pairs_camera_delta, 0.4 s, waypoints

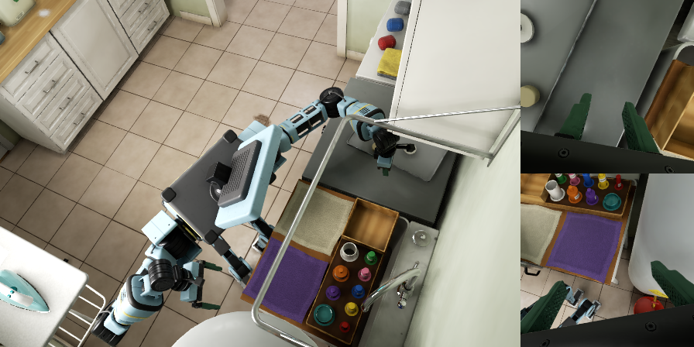R -139 364 1302, 70 35 63, 0 88 -48, 110. L 498 -22 1603, 27 50 82, -32 85 -42, 42. Base. Camera 1596, -16 -47 -87

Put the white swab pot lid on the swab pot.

R: position x=+0 y=+0 z=+0 | L: position x=+101 y=-94 z=+80 rotation rx=+0.1 ry=-3.2 rz=-2.9
